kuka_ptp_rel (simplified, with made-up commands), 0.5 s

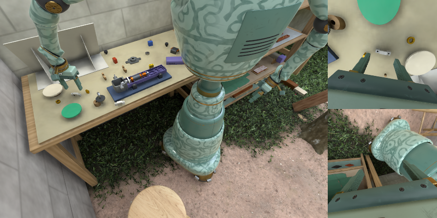R joints -32 41 -36 61 -53 26 -117, -23 -343 643, 11 44 -89, -53 78 32, 110. L joints 53 76 -112 58 135 -41 -50, 244 661 828, 1 0 -100, 43 90 1, 67. Torso joints 453. Base. Camera -512 427 1408, 60 -21 -77, -34 -94 -1

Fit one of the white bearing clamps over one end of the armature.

R: PTP_REL {A1 0.00, A2 -0.04, A3 0.05, A4 -0.07, A5 0.01, A6 0.07, A7 -0.10}
L: PTP_REL {A1 -8.26, A2 -7.28, A3 4.02, A4 -11.13, A5 8.98, A6 0.08, A7 -7.81}
